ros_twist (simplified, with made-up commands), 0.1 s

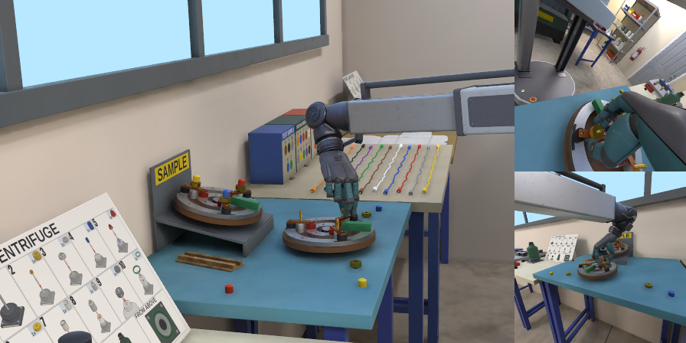R 631 -241 924, 0 0 -100, -49 87 0, 28, tips 15 26 122, 23 70 123, 7 69 123, -9 31 78, -18 32 70. Base. Camera 368 1379 1369, 28 -94 -21, -96 -27 -4

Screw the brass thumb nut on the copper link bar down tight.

twist: {linear: {x: -0.007, y: -0.001, z: 0.000}, angular: {x: 0.00, y: 0.04, z: -0.06}}
gripper: {position: 0.027}
thumb: {thumb_x: 0.000, thumb_y: 0.000, thumb_z: 0.000}
index: {index_x: 0.000, index_y: -0.029, index_z: 0.000}
middle: {middle_x: 0.000, middle_y: -0.012, middle_z: -0.001}
ring: {ring_x: 0.000, ring_y: 0.000, ring_z: 0.000}
little: {little_x: 0.000, little_y: 0.000, little_z: 0.000}
cmd_vel: {linear: {x: 0.000, y: 0.000}, angular: {z: 0.00}}
